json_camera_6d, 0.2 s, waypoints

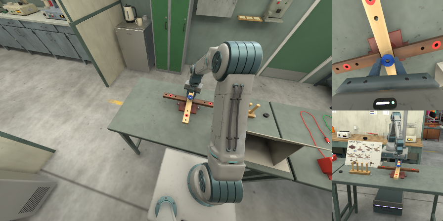R 182 -104 821, 0 58 82, 90 36 -25, 37. Base. Camera 728, 0 -57 -82
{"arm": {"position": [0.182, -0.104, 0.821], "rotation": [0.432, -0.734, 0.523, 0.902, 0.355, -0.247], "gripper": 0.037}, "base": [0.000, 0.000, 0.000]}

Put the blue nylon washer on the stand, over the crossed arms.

{"arm": {"position": [0.181, -0.101, 0.825], "rotation": [0.432, -0.735, 0.523, 0.902, 0.355, -0.246], "gripper": 0.027}, "base": [0.000, 0.000, 0.000]}
